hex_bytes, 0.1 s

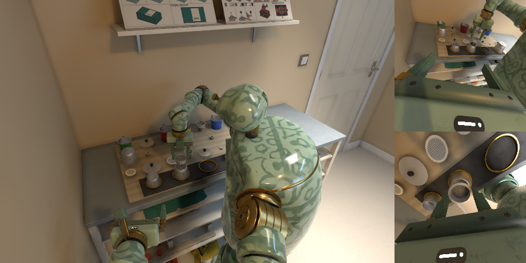R -75 644 809, 0 100 1, 100 0 7, 55. L -159 547 430, -7 32 95, 100 -2 8, 110. Base. Camera 1637, 0 53 85, 100 0 0

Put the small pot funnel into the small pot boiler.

7FD80684B7F78067F6975800800800800800800000800800800
